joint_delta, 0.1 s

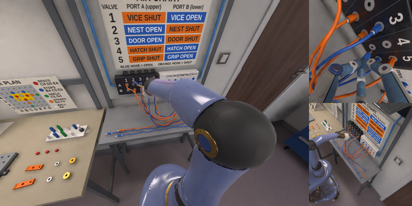R joints 39 -1 52 115 -28 20 96, 584 76 217, 75 -1 -66, 32 -87 37, 1, tips 0 -7 147, 7 6 147, -8 7 147. Torso joints 424. Base. Head -10 41. Camera 23 136 617, 74 -13 -66, -18 -98 0

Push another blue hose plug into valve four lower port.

R494530511495396499597499t500510494i500499500m515489490 B500500500
